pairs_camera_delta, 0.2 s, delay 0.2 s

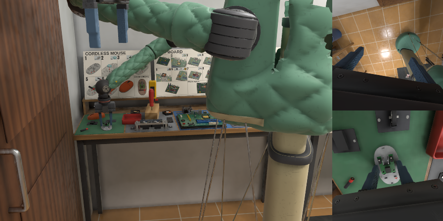R -338 72 1670, 1 95 31, 97 -8 22, 42. L -120 -152 633, 1 95 30, 32 -29 90, 110. Base. Camera 581, -1 -95 -30

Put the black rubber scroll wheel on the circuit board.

R: position x=+0 y=-15 z=-4 rotation rx=+0.4 ry=+0.5 rz=+0.1 grip=-20 | L: position x=+0 y=+0 z=+0 rotation rx=+0.1 ry=+0.0 rz=+0.1 | base forward=+0 left=+0 turn_left=+0.0
